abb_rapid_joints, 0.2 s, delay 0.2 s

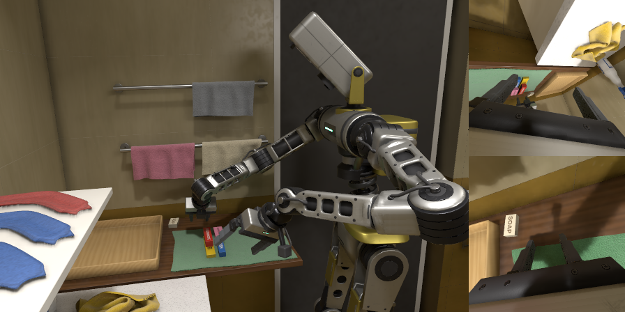R joints 58 6 -69 54 20 -104 -56, 551 -174 54, 15 -63 -76, -99 -16 -7, 48. L joints 8 79 -29 132 50 -39 -16, 409 239 154, 61 -38 -70, 79 41 46, 110. Torso joints 487. Base. Camera 413 1021 571, 0 -97 -23, -100 1 -3
T_ROB_R: MoveAbsJ [57.6,5.7,-69.4,54.4,19.8,-104.3,-55.6], vmax, fine, tool0;
T_ROB_R: g_MoveTo 48.4;
T_ROB_L: MoveAbsJ [7.5,79.1,-29.0,132.1,50.2,-38.9,-15.8], vmax, fine, tool0;
T_ROB_L: g_MoveTo 110.0;
Set_torso [486.8];
Set_base [0.0,0.0,0.0];

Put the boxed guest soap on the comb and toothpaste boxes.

T_ROB_R: MoveAbsJ [57.6,5.7,-69.4,54.5,19.8,-104.4,-55.6], vmax, fine, tool0;
T_ROB_L: MoveAbsJ [7.5,79.2,-28.9,132.1,50.1,-38.8,-15.8], vmax, fine, tool0;
Set_base [8.3,0.0,0.0];
